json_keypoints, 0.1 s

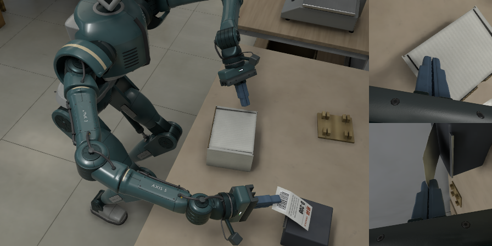R 701 -358 121, 81 57 -15, -17 -1 -99, 0. L 526 -48 140, 46 -33 -82, -59 -81 -1, 1. Base. Camera 688 -973 1001, -26 64 -72, 92 38 1
{"right": {"points": [603.9, -426.7, 138.8, 702.4, -357.9, 131.2, 699.1, -358.1, 111.5]}, "left": {"points": [470.8, -7.9, 238.7, 520.3, -56.4, 140.2, 532.6, -39.6, 140.3]}, "base": [0.0, 0.0, 0.000]}

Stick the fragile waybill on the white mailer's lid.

{"right": {"points": [584.4, -412.8, 162.9, 681.6, -342.2, 155.5, 678.2, -342.3, 135.8]}, "left": {"points": [470.7, -7.8, 238.6, 518.9, -58.2, 140.1, 533.9, -37.7, 140.2]}, "base": [0.2, -0.2, 0.000]}
